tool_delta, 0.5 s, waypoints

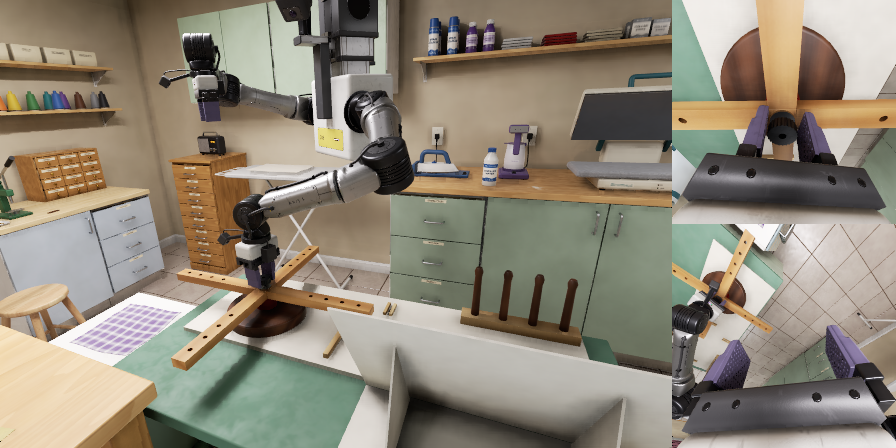R -357 23 1034, 0 100 0, -45 0 89, 94. L -204 406 784, 0 100 0, 56 0 83, 38. Base. Camera 520, -1 33 94, 100 4 0

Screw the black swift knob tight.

R500500500 L492500500500500500478 B500500500
